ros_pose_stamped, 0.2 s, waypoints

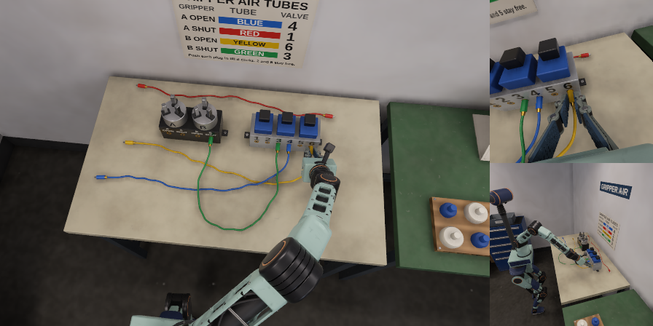R 665 -314 64, 70 3 -72, 5 -100 1, 13. Base. Camera 141 -130 1186, 38 3 -92, 10 -99 1
pose: {position: {x: 0.6646, y: -0.3143, z: 0.0644}, orientation: {x: -0.926, y: -0.027, z: -0.377, w: 0.005}}
gripper: {position: 0.0135}
base: {forward: 0.0000, left: 0.0000, turn_left: 0.000}

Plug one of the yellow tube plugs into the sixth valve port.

pose: {position: {x: 0.6613, y: -0.3126, z: 0.0654}, orientation: {x: -0.926, y: -0.030, z: -0.377, w: 0.008}}
gripper: {position: 0.0000}
base: {forward: 0.0002, left: -0.0001, turn_left: 0.000}
